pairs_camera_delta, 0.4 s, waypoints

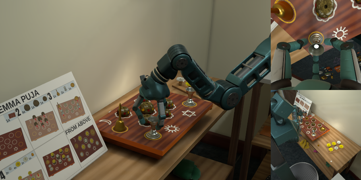R 60 105 1375, -2 92 39, 99 6 -9, 53, tips 0 -35 152, 30 17 152, -30 17 152. Base. Camera 763, 3 -92 -40

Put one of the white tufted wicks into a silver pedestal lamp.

position x=+0 y=-18 z=-5 rotation rx=+0.5 ry=+0.5 rz=+0.5 grip=+1 thumb thumb_x=+0 thumb_y=+0 thumb_z=+0 index index_x=+1 index_y=+0 index_z=+0 middle middle_x=+0 middle_y=+0 middle_z=+0 | base forward=+0 left=+0 turn_left=+0.0
